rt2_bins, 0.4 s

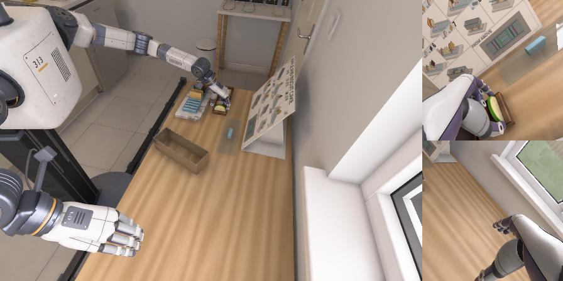R 369 -432 250, 0 0 -100, 100 0 0, 96, tips 15 -12 123, 21 106 124, 4 106 125, -13 107 122, -28 104 102. L 662 257 35, 0 0 -100, -96 27 0, 35, tips 15 -12 125, 15 -81 125, 6 -44 72, -10 -41 64, -21 -39 58. Base. Camera 562 -599 732, 5 67 -74, 100 -4 3

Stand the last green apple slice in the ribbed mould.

0 128 128 128 128 128 128 0 128 128 128 128 128 128 128 128 128 128 128 128 128 128 128 128 128 136 128 128 128 207 129 126 127 128 131 127 128 128 125 128 128 125 128 128 126 128 128 128
